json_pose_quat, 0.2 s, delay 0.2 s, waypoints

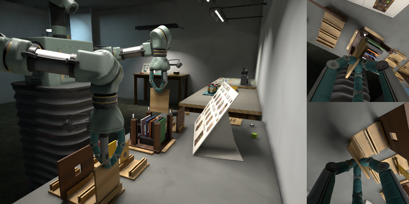R 545 -307 123, 1 0 -100, -50 86 0, 5, tips 0 -11 146, 12 7 147, -7 2 146. L 482 150 246, 0 0 -100, 87 -49 0, 1, tips 0 7 145, 11 -6 146, -5 -2 145. Base. Camera 855 -673 387, -43 88 -22, 90 44 1
{"right": {"position": [0.545, -0.307, 0.123], "rotation": [0.003, -0.261, 0.965, -0.001], "gripper": 0.005, "thumb": [0.000, -0.011, 0.146], "index": [0.012, 0.007, 0.147], "middle": [-0.007, 0.002, 0.146]}, "left": {"position": [0.482, 0.150, 0.246], "rotation": [0.001, 0.864, 0.503, -0.002], "gripper": 0.001, "thumb": [0.000, 0.007, 0.145], "index": [0.011, -0.006, 0.146], "middle": [-0.005, -0.002, 0.145]}, "base": [0.000, 0.000, 0.000]}

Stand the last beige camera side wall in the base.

{"right": {"position": [0.546, -0.307, 0.123], "rotation": [0.000, -0.260, 0.966, -0.001], "gripper": 0.015, "thumb": [0.000, 0.008, 0.135], "index": [-0.015, -0.009, 0.127], "middle": [0.017, -0.010, 0.127]}, "left": {"position": [0.482, 0.151, 0.246], "gripper": 0.016, "thumb": [0.000, -0.010, 0.134], "index": [-0.015, 0.009, 0.127], "middle": [0.018, 0.010, 0.127]}, "base": [-0.001, 0.000, 0.000]}
